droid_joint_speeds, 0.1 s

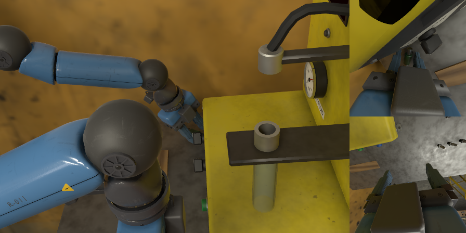R joints 0 49 65 0 -114 0, 682 -216 265, 0 0 -100, 0 -100 0, 94. L joints 6 41 34 -1 -51 -53, 727 283 27, 39 6 -92, -68 -66 -33, 36. Torso joints 817. Camera 767 -487 738, -9 76 -64, 99 2 -12

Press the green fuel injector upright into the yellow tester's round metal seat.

[0.00, -0.01, 0.02, 0.00, -0.01, 0.00, 0.00, 0.00, -0.01, 0.03, 0.00, -0.02, 0.00, 1.00, 0.000]
